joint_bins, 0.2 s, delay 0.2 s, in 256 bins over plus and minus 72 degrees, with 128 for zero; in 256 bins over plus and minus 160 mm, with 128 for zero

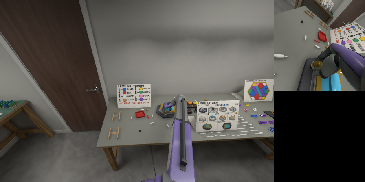R joints 36 85 229 36 -94 -104, 651 -306 939, 0 -1 -100, 37 93 -1, 21, tips 15 28 122, 24 64 123, 6 66 123, -8 32 78, -18 32 70. Torso joints 706. Base. Camera 43 151 1703, 80 -17 -57, -21 -98 0

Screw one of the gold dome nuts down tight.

127 127 95 125 152 160 11 128 128 128 128 127 128 128 128 128 128 128 127 129 127 126 128 128 128 128
